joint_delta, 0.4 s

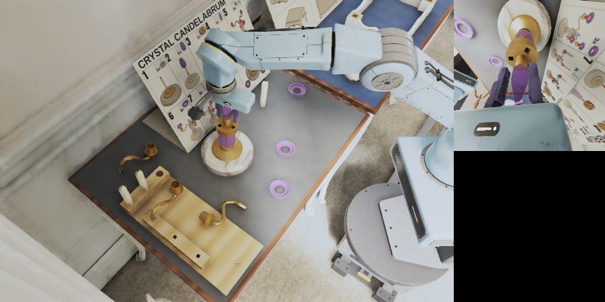R joints -1 50 -13 50 -19 97 77, 719 -43 184, 0 0 -100, 90 -43 0, 34. Torso joints 424. Camera 708 526 878, 0 -55 -84, -100 1 -1

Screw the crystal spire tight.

R539498625496405498085500 T501
